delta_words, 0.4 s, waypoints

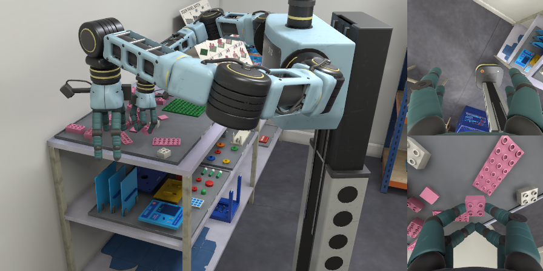R -196 659 1345, -11 99 -7, 55 0 -84, 25, tips 19 -20 130, 19 21 131, -19 5 125, -19 -5 125. L -189 436 833, 0 100 0, -8 0 100, 112, tips 19 66 131, 19 -66 131, -19 -66 131, -19 66 131. Base. Camera 728, 1 45 89, 100 -2 0

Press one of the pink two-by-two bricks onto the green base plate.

R right 42 up 4 away 164 cw 30 tipright 1 close 15t500523490i500464482m500483490r500517490 L away 1 tipaway 0 B500500500
